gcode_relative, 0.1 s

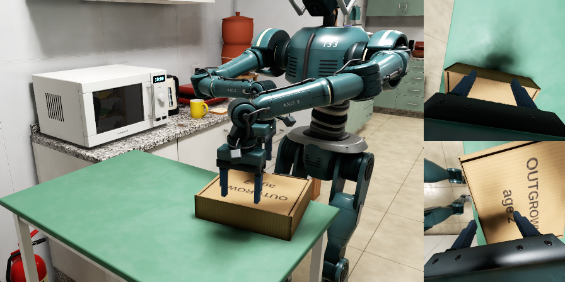R 400 24 124, 0 5 -100, 95 32 1, 80. L 600 104 114, 0 0 -100, 31 -95 0, 76. Base. Camera 1234 627 528, -68 -66 -32, -70 71 0

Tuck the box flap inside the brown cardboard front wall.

T1 G91 G1 X2.0 Y-4.5 Z4.1 A0.5 B0.1 C0.0 S79.7
T2 G91 G1 X-4.5 Y4.4 Z4.1 A-0.5 B-0.2 C0.0 S79.6
